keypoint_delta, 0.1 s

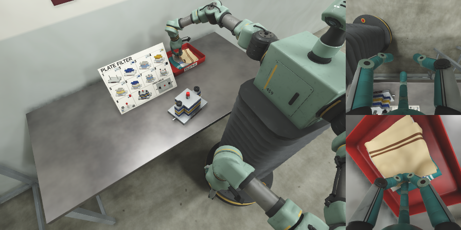R 7 839 1136, 18 97 19, -43 25 -87, 0, tips 0 -7 147, 6 0 146, -8 8 147. L 129 732 176, 0 100 0, -46 0 -89, 50, tips 0 33 147, 29 -17 147, -29 -16 147. Base. Camera 913, -4 82 57, 100 5 0

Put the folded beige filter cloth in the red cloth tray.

R522489501489492551445512471t500532476i463482463m536475463 L500501500502500504498499496t500501500i500500500m500500500 B500500500
